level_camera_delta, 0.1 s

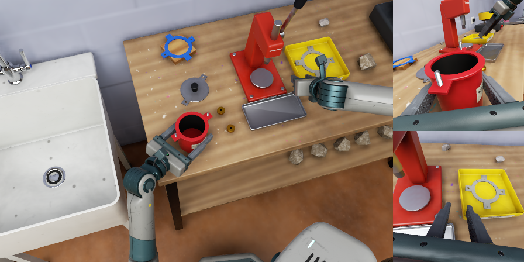R 352 992 682, -5 72 69, 100 1 7, 37. L 7 1013 504, 60 25 75, 78 0 -62, 89. Base. Camera 1055, 1 90 44, 100 -1 0

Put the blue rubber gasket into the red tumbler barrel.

R437504475499507499503 L500500500500500500490 B500500500
